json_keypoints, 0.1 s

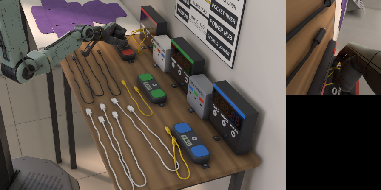R 385 519 818, 85 27 -46, -27 96 6, 0, tips 12 46 126, 25 65 131, 8 55 75, -14 52 67. Base. Camera 747 -1124 1702, -14 81 -57, 98 19 4
{"arm": {"points": [283.8, 487.2, 873.5, 388.1, 509.8, 817.7, 382.6, 529.0, 818.8], "thumb": [12.2, 46.0, 126.2], "index": [25.3, 64.6, 130.5], "middle": [8.0, 54.6, 75.0], "ring": [-14.3, 51.8, 66.8]}, "base": [0.0, 0.0, 0.000]}

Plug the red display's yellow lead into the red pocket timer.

{"arm": {"points": [280.4, 484.6, 868.0, 388.0, 506.8, 818.8, 382.4, 526.5, 819.5], "thumb": [13.2, 46.0, 126.2], "index": [25.3, 63.6, 130.5], "middle": [8.0, 54.6, 74.2], "ring": [-14.3, 51.7, 66.8]}, "base": [0.1, 0.0, 0.000]}
